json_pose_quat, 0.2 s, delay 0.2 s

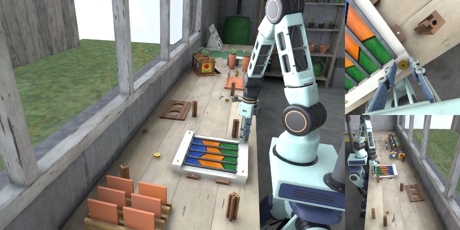R 199 -269 66, 0 0 -100, -35 -94 0, 37. Base. Camera 246 888 708, 23 -87 -43, -96 -26 1
{"arm": {"position": [0.199, -0.269, 0.066], "rotation": [0.000, -0.984, 0.179, 0.000], "gripper": 0.037}, "base": [0.000, 0.000, 0.000]}

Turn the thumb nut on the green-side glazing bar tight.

{"arm": {"rotation": [0.000, -0.962, -0.275, 0.000], "gripper": 0.038}}
